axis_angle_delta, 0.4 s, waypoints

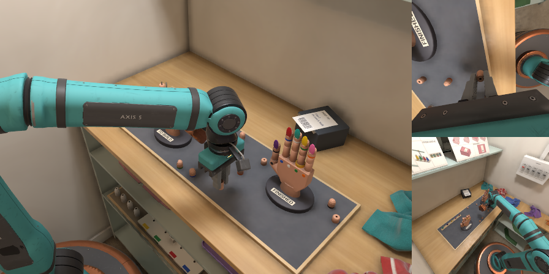R 523 -104 926, 0 0 -100, -95 -30 0, 16. Camera 224 -632 1604, 33 68 -66, 90 -44 0

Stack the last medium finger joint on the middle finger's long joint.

position: -0.7 12.3 12.1; rotation: -0.89 -0.45 -0.03 0.1; gripper: 0.0
